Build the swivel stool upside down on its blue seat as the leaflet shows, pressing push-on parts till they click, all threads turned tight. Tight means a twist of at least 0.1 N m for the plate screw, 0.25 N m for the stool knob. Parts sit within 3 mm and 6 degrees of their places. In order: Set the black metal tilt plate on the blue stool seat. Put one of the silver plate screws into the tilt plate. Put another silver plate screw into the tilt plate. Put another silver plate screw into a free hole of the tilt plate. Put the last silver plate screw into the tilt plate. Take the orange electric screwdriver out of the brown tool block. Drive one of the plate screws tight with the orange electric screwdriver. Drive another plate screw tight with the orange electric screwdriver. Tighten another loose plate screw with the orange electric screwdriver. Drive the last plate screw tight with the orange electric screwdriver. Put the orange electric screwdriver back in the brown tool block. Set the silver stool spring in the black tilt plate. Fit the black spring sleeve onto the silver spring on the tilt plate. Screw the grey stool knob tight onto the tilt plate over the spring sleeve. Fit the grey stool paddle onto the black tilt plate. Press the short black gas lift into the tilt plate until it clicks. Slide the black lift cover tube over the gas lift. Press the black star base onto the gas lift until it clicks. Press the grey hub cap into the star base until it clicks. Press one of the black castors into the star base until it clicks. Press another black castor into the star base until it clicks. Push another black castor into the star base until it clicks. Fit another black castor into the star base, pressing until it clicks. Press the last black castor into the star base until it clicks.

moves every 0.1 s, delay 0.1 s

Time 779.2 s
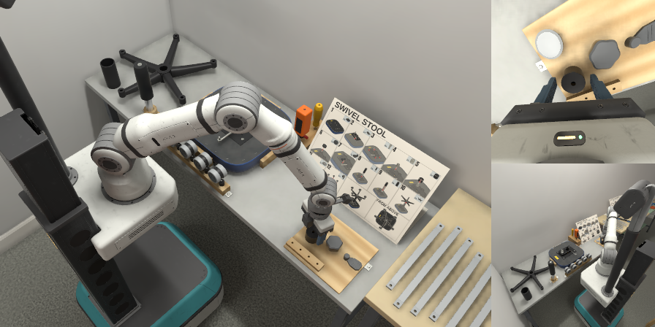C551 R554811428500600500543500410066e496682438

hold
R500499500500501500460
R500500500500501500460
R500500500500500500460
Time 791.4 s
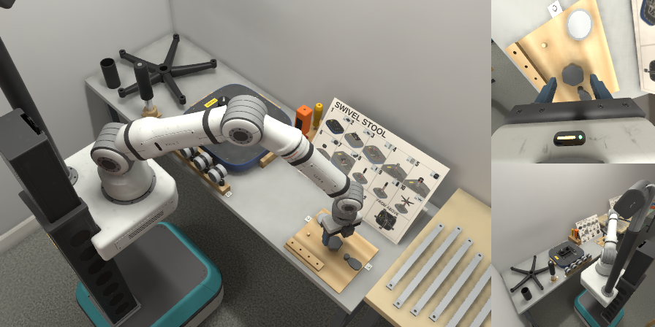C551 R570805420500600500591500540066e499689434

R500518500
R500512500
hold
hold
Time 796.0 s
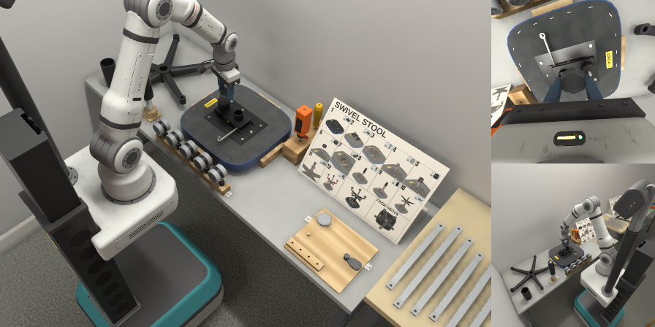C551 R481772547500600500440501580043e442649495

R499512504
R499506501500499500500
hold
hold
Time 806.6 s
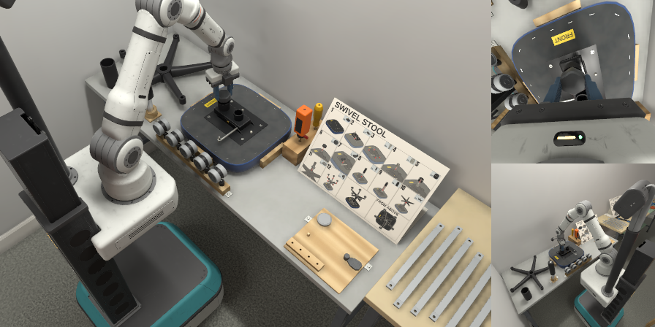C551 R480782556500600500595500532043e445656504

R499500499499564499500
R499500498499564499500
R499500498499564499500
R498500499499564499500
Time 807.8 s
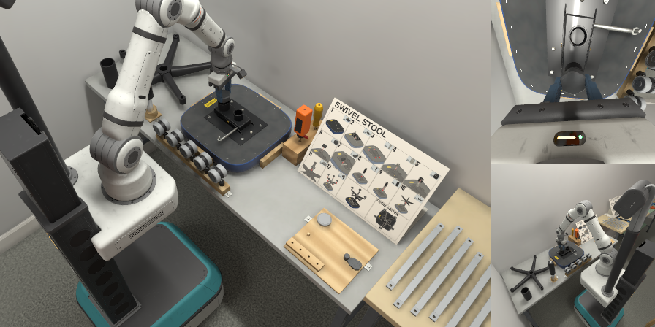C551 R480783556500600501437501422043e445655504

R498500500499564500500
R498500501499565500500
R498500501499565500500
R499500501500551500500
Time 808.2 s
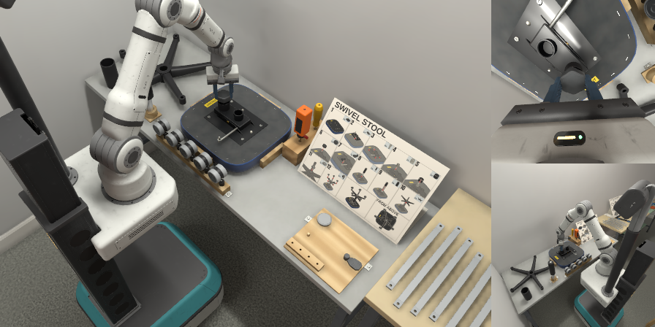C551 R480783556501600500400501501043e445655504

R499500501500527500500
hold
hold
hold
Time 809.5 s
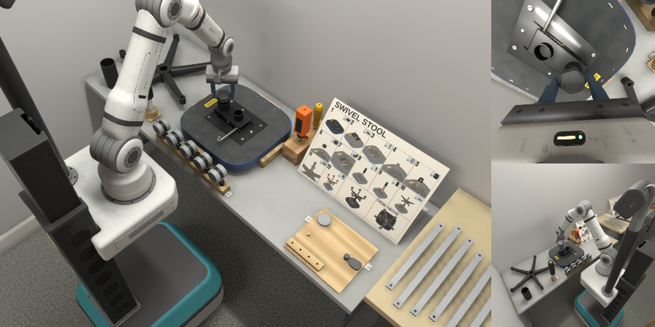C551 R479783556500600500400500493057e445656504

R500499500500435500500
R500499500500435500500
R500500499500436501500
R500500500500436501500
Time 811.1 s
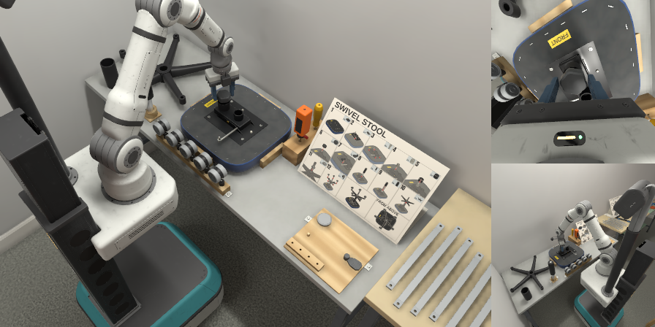C551 R479783556500600500587500550057e445656504

R500499500500436500500
R500500500500440500500
R500500500500448500500
R500500500500464500460
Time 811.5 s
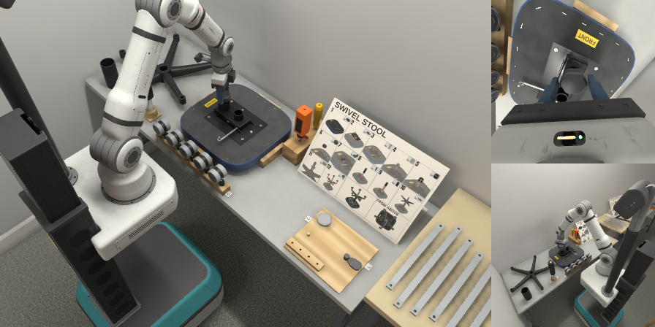C551 R480783556500600500517500599057e445656504

R500499500500482500460
R500500500500495500460
R500500500500500500460
R500500500500500500460
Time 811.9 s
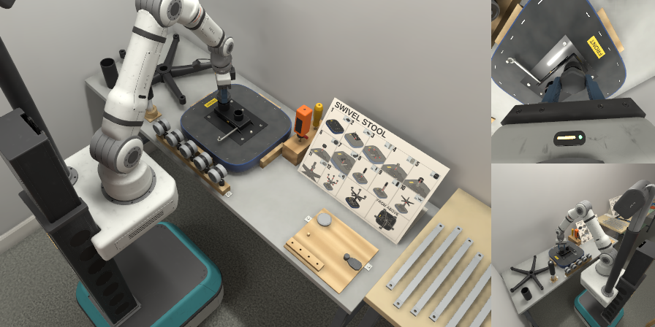C551 R480783556500600500484500599043e445656504

R500500500500500500490
R500500500500509500490
R500500500500525500490
R500500500500541500500
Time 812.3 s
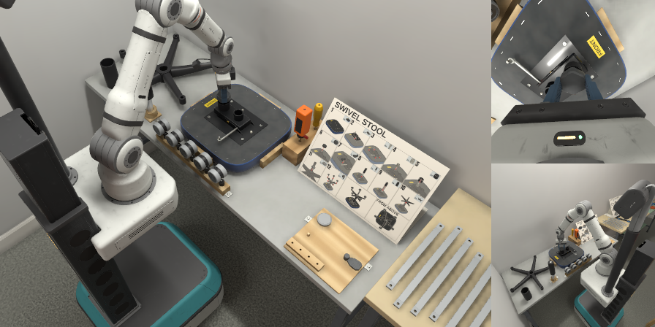C551 R480783556500600500487500599043e445656504

R500500500500554500500
R500500500500561500500
R500500499500564500500
R499500499500565499500
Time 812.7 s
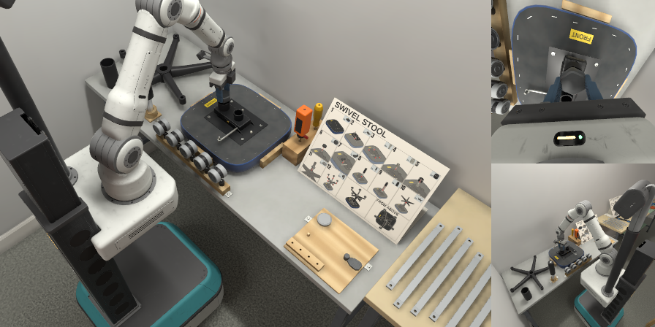C551 R480783556500600500562500578043e445656504

R499500499500565499500
R499500499500564499500
R499500499500564499500
R499500499500564499500
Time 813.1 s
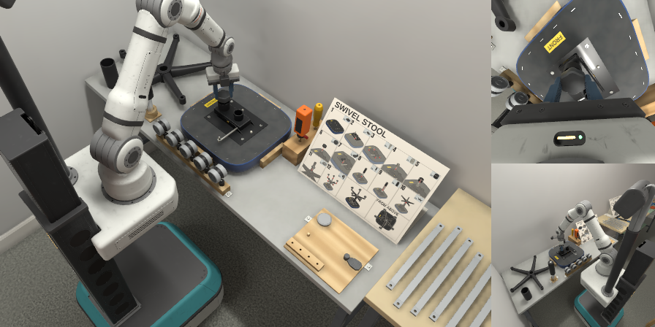C551 R480783556500600500599500511043e445656504

R499500499500565499500
R499500499499565499500
R498500499499564499500
R498500499499564499500
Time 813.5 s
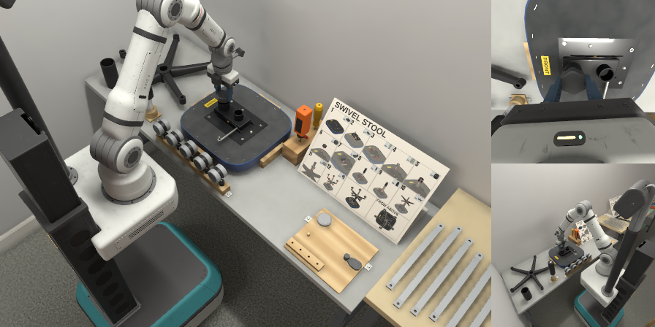C551 R480783556500600501562501421043e446656504

R498500499499564499500
R498500499499564500500
R498500500499564500500
R498500500499565500500
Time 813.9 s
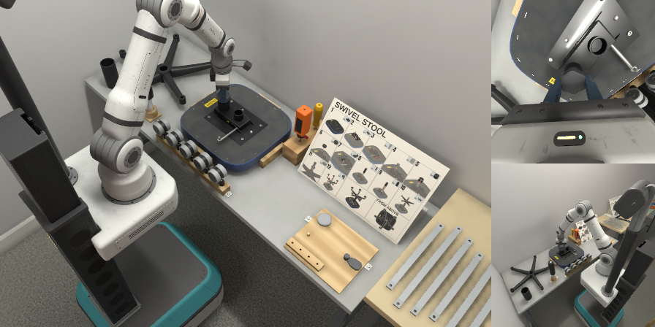C551 R480783556500600501489501401043e446656504

R498500500499565500500
R498500500499564500500
R498500500499564500500
R498500500499564500500
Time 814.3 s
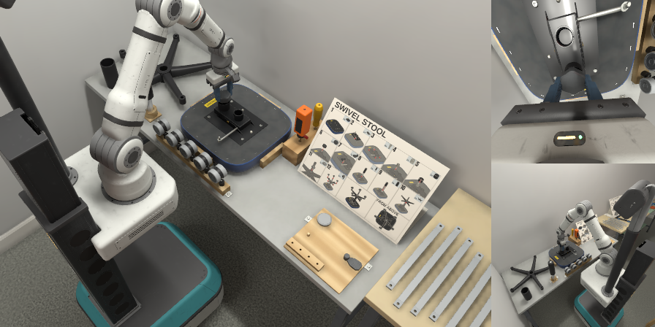C551 R480783556501600501410501457043e445655504

R499500500499564501500
R499500500499551501500
R499500500499528501500
hold
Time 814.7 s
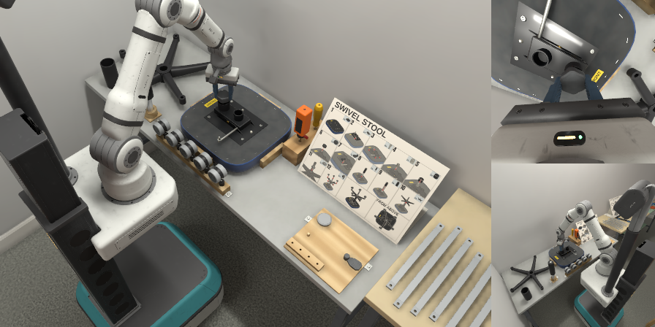C551 R480783556501600501404501528043e445656504

hold
hold
R499500500499500501514
hold
hold
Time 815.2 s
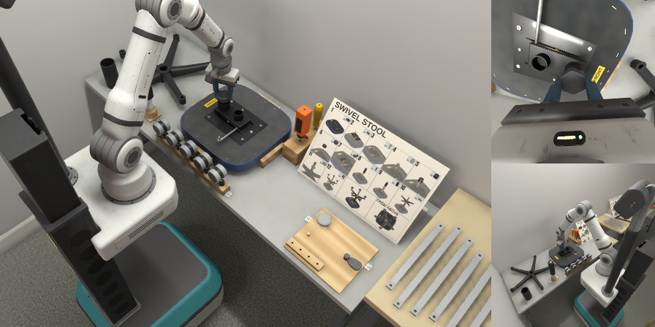C551 R480783556501600500406501535043e445656504

hold
R500500500
hold
R500500500500486500500
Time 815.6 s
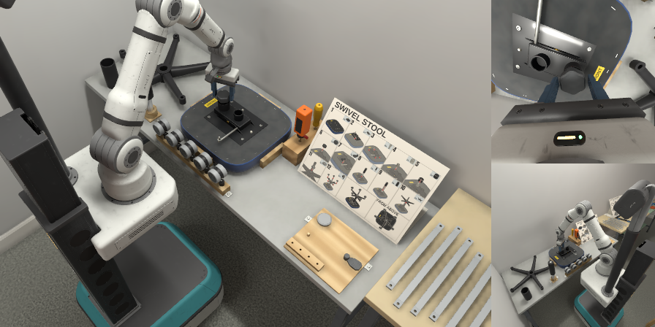C551 R479783556500600500406500535057e445656504

R500500500500462500500
R500500500500444500500
R500499500500437501500
R500499499500436501500
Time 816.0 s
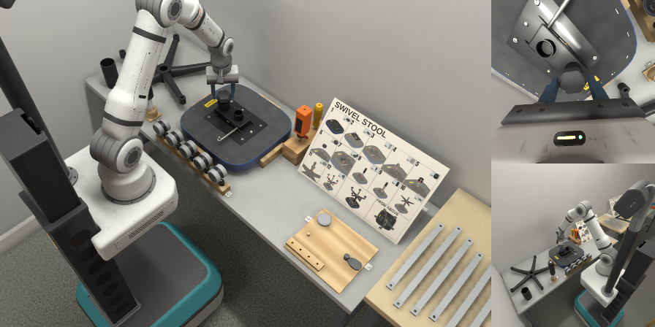C551 R479783556500600500402500481057e445656505

R500500500500435501500
R500500500500435500500
R500500500500436500500
R500500499500436501500
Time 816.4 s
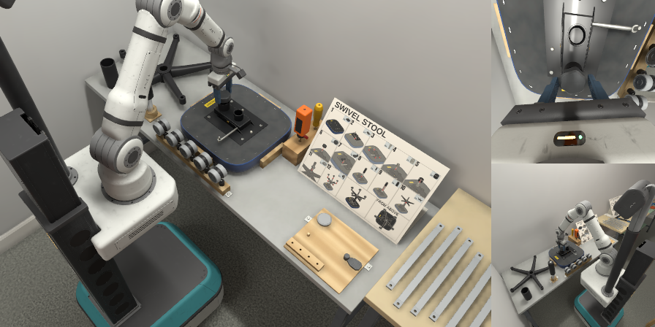C551 R479783556501600500464500407057e445656505

R500500500500436501500
R500500500500436501500
R499499500500436500500
R500499500500435500500
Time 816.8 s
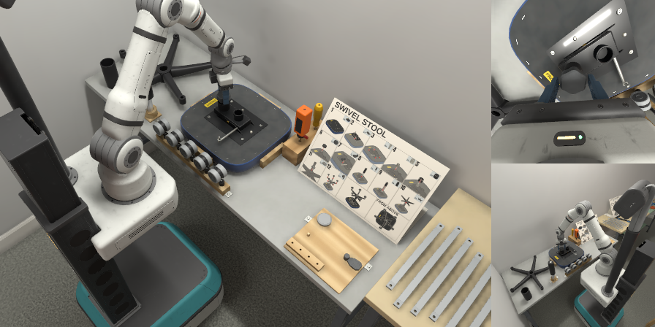C551 R479783556500600500540500408057e445656505

R500500500500435500500
R500500500500436501500
R500500500500436501500
R500500500500436500500
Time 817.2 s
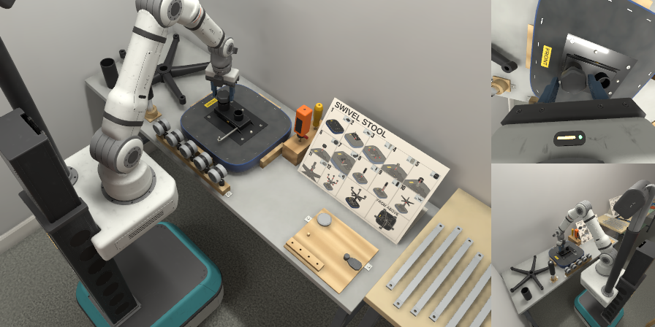C551 R479783556500600500597500474057e445656504

R500500500500436500500
R499499500500436500500
R500499500500435500500
R500500499500435500500
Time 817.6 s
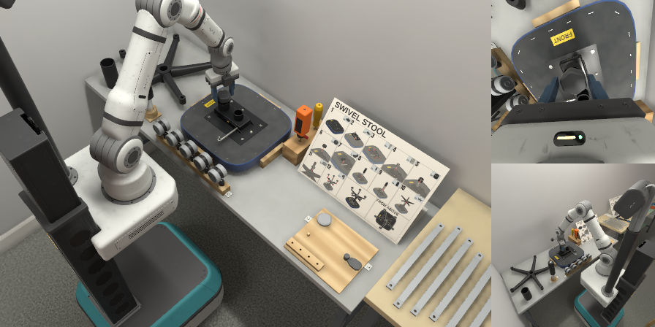C551 R479783556500600500580500560057e445656504

R500500500500436501500
R500500500500441501500
R500500500500448500500
R500500499500463500460
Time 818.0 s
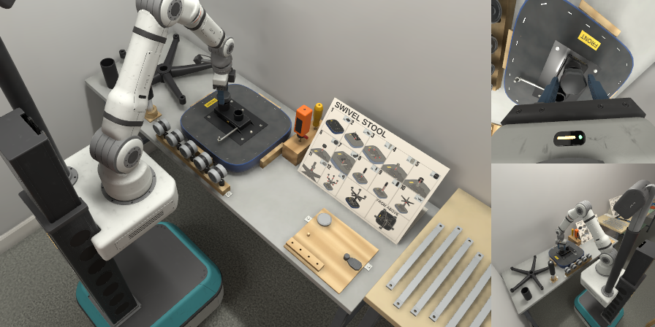C551 R479783556500600500508500600057e445656505

R500499500500482500460
R500499500500495500460
R500500500500500500460
R500500500500500500460
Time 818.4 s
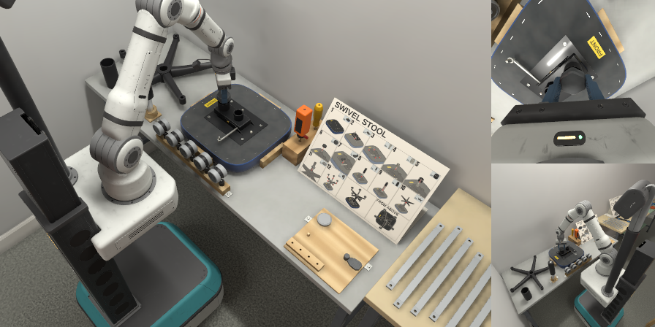C551 R479783556500600500483500599044e445656504

R500500500500500500490
R500500500500509500490
R500500500500525500490
R500500500500542500500
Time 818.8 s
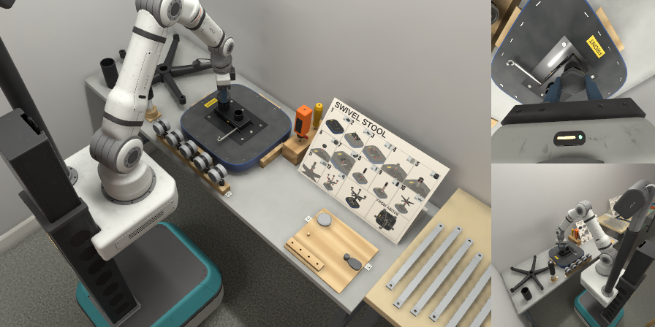C551 R479783556500600500497500600043e445656504

R500500500500555500500
R500500500500562499500
R500500499500564499500
R500500499500564499500
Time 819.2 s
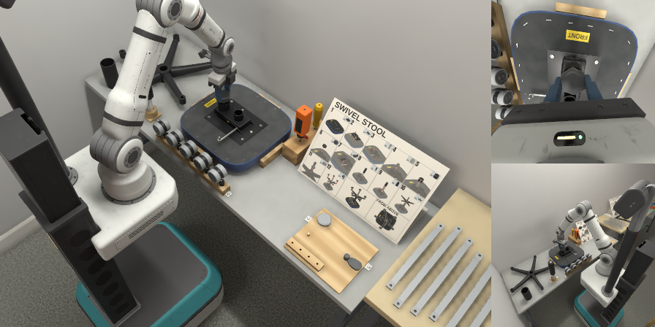C551 R479783556500600500563500578043e445656504

R500500499500564499500
R499500499500564499500
R499500499499564499500
R499500498499565499500
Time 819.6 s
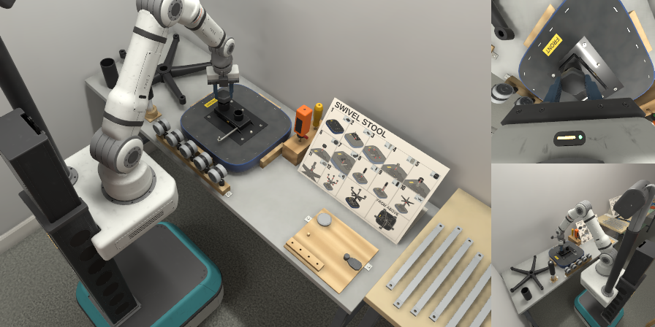C551 R480783556499600501599501489043e446656504

R499500498499565499500
R498500499499564499500
R498500499499564499500
R498500499499564499500
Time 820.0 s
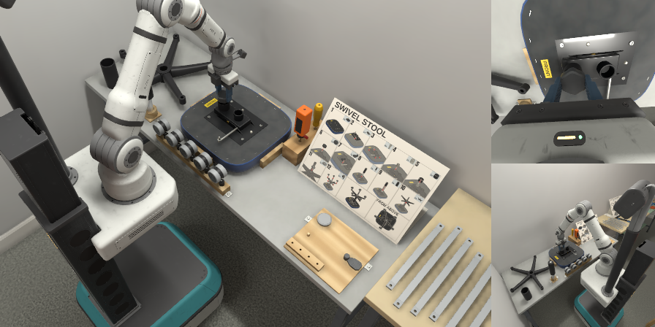C551 R480783556500600501553501415043e446656504

R498500499499564500500
R498500499499564500500
R498500499499564500500
R498500500499564500500
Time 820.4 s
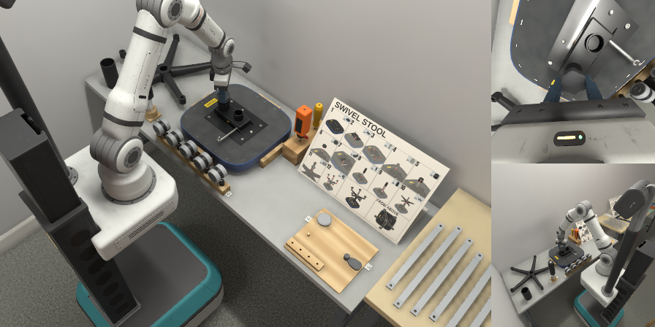C551 R480783556500600501477501403043e446656504

R498500500499565500500
R498500500499565500500
R498500500499564500500
R498500501499564501500
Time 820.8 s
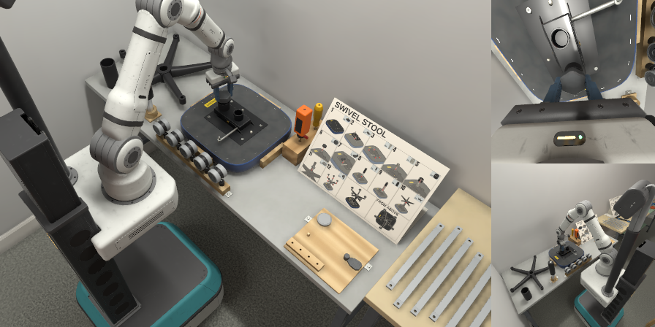C551 R480783556501600501410501457043e445656504

R498500501499564501500
R499500501499551501500
R499500501500527501500
hold
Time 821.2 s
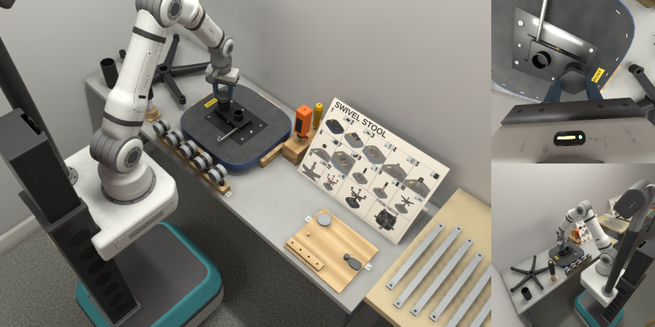C551 R480783556501600500406501533043e445656504

hold
hold
R499500501500500501514
hold
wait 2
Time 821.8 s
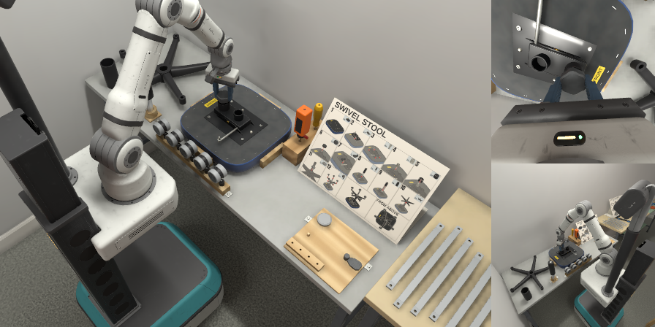C551 R479783556501600500407500536049e445656504

hold
hold
R500500500500486500500
R500500500500462500500
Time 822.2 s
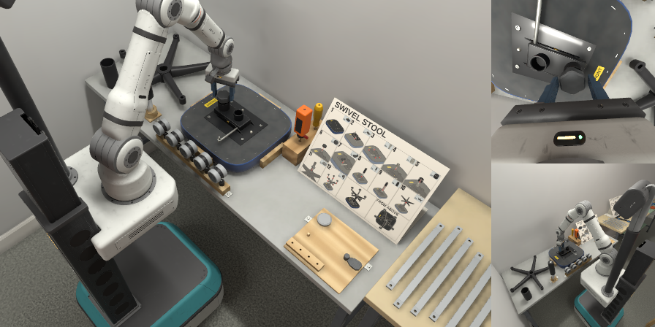C551 R479783556500600500406500535057e445656504

R500500500500444500500
R500500499500437500500
R500500499500436500500
R500500500500435500500
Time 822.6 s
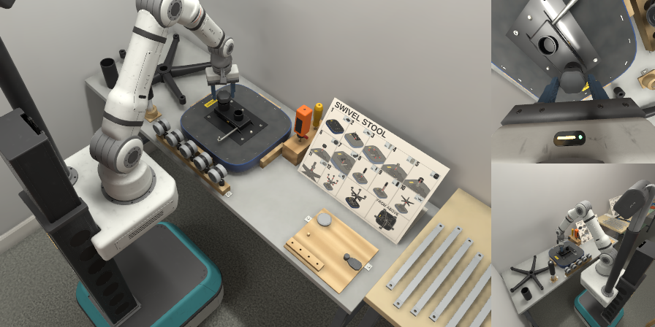C551 R479783556500600500404500471057e445656505

R500499500500435500500
R500499500500436501500
R500499500500436501500
R500500500500436500500
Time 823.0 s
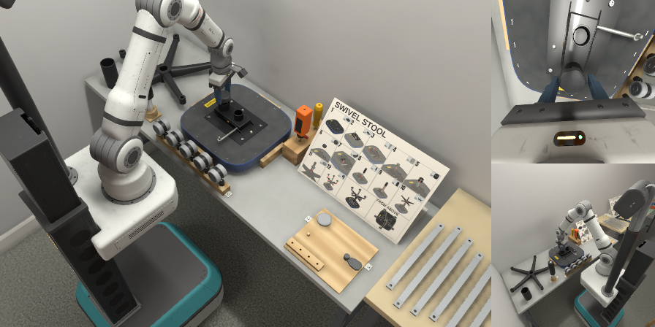C551 R479783556500600500464500407057e445656504

R500500500500436500500
R500500500500436500500
R500500500500435500500
R500500500500435500500
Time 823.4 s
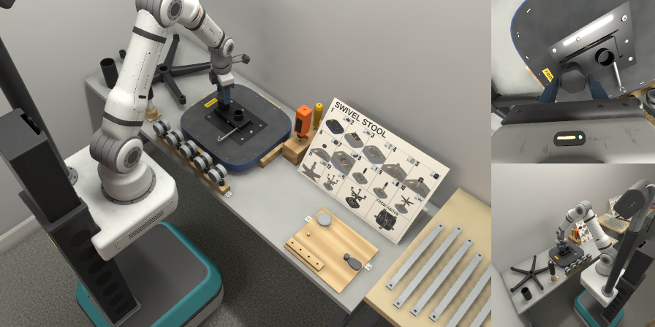C551 R480783556500600500550500413057e445656504

R499500500500436500500
R500500500500436500500
R500500500499436500500
R500499500500436500500
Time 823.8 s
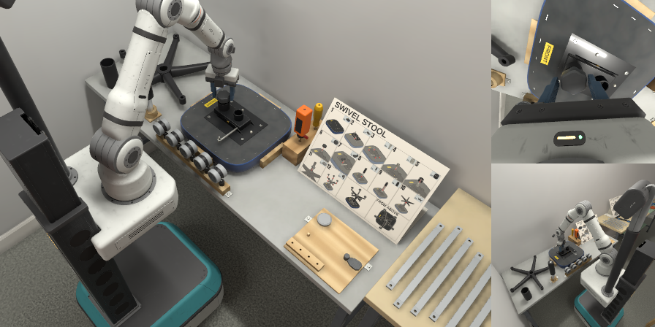C551 R479784556500600500599500485057e445656505

R500500500500436500500
R500500499500435500500
R500500500500435500500
R500499500500436501500
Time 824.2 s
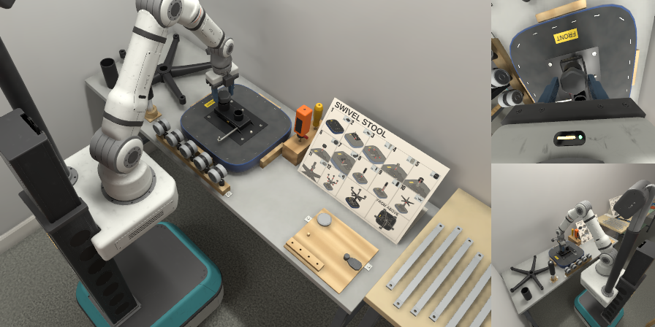C551 R479784556500600500573500568057e445656505

R500499500500441500500
R500500500500448500500
R499500500500463500460
R500500500500482500460
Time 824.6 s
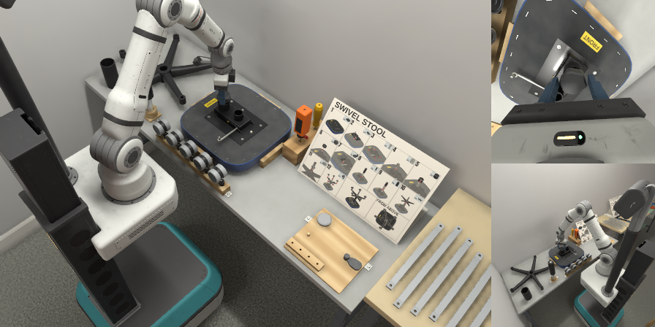C551 R479783556500600500499500600057e445656505

R500500499500495500460
R500500499500500500460
R500500500500500500460
R500500500500500500490
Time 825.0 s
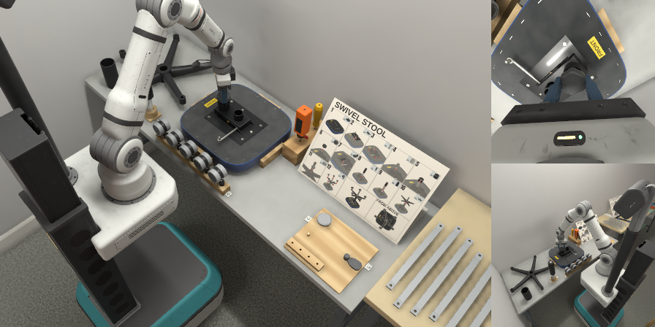C551 R479783556500600500483500599043e445656505

R500500500500507500490
R500500500500519500490
R500500500500534500500
R500500500500550500500
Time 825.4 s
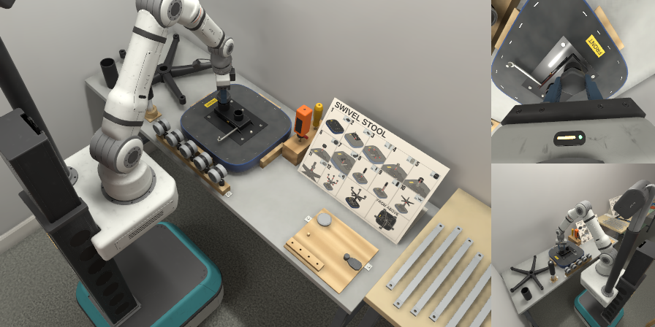C551 R479783556500600500494500600043e445656505

R500500500500560500500
R500500499500564500500
R500500499500564499500
R500500499500564499500
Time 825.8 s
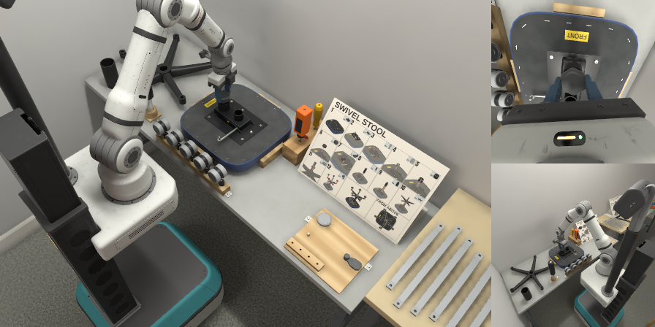C551 R479783556500600500565500576043e446656505

R500500499500565499500
R499500499500565499500
R499500498499564499500
R499500498499564499500
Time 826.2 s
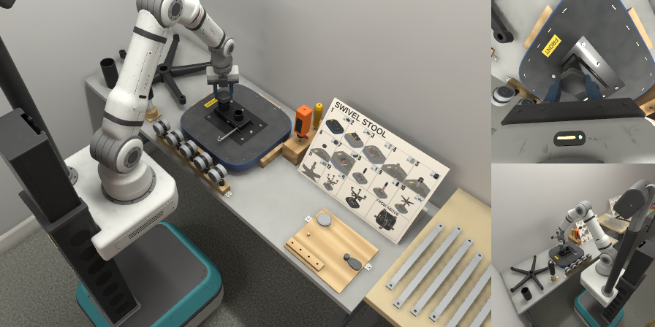C551 R480784556500600500600500496043e446656505

R499500498499564499500
R498500499499565500500
R498500499499565500500
R498500499499564500500
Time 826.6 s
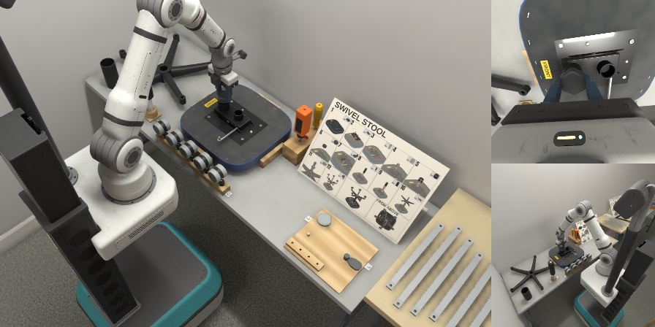C551 R480784556500600501559501420043e446656505

R498500499499553500500
R498500499499534500500
R498500500499518500500
R498500500499512500500
